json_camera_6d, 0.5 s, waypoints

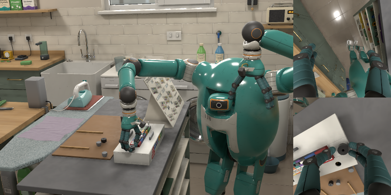R -64 212 1576, 6 95 30, -59 28 -76, 32, tips 0 -25 145, 12 24 146, -12 24 146. L 357 9 1255, 4 95 30, -72 -18 66, 126, tips 0 75 145, 12 -74 147, -12 -74 147. Base. Camera 1647, -5 -95 -30
{"right": {"position": [-0.064, 0.212, 1.576], "rotation": [0.802, 0.133, -0.582, -0.595, 0.276, -0.755], "gripper": 0.032, "thumb": [0.000, -0.025, 0.145], "index": [0.012, 0.024, 0.146], "middle": [-0.012, 0.024, 0.146]}, "left": {"position": [0.357, 0.009, 1.255], "rotation": [-0.688, 0.248, -0.682, -0.725, -0.181, 0.665], "gripper": 0.126, "thumb": [0.000, 0.075, 0.145], "index": [0.012, -0.074, 0.147], "middle": [-0.012, -0.074, 0.147]}, "base": [0.000, 0.000, 0.000]}

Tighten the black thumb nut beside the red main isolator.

{"right": {"position": [-0.067, 0.212, 1.575], "rotation": [0.885, -0.184, 0.428, 0.462, 0.241, -0.853], "gripper": 0.032, "thumb": [0.000, -0.025, 0.146], "index": [0.012, 0.024, 0.146], "middle": [-0.012, 0.024, 0.146]}, "left": {"position": [0.358, 0.008, 1.256], "rotation": [-0.688, 0.248, -0.682, -0.725, -0.180, 0.665], "gripper": 0.126, "thumb": [0.000, 0.075, 0.145], "index": [0.012, -0.074, 0.147], "middle": [-0.012, -0.074, 0.147]}, "base": [0.000, 0.000, 0.000]}
